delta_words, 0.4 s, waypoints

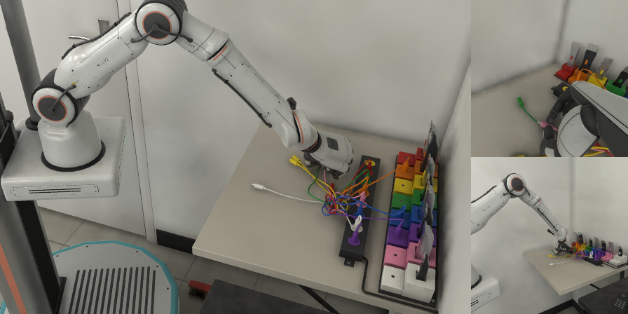R 285 910 1159, -3 91 42, 100 -1 8, 0, tips 24 49 155, 26 75 157, 9 65 89, -14 62 79, -32 60 72. Base. Camera 919, 1 61 79, 100 -2 0

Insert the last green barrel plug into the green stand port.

R right 8 down 8 near 2 cw 4t502511495i502489494m500500500r500500500l501500500
